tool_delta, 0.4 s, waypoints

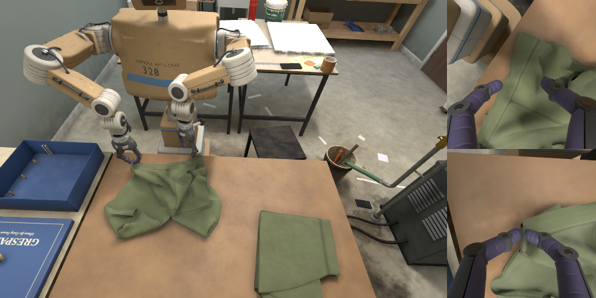R -362 768 581, 1 100 0, 100 -1 -2, 0, tips 0 -7 143, 0 9 143. L -122 726 619, 0 100 0, 64 0 -77, 51, tips 0 34 146, 0 -34 147. Base. Camera 1630, 3 75 66, 100 -4 0

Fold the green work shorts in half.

R500500500500500500500t500520488i500469481 L515505493500500473504t500502500i500498500 B500500500
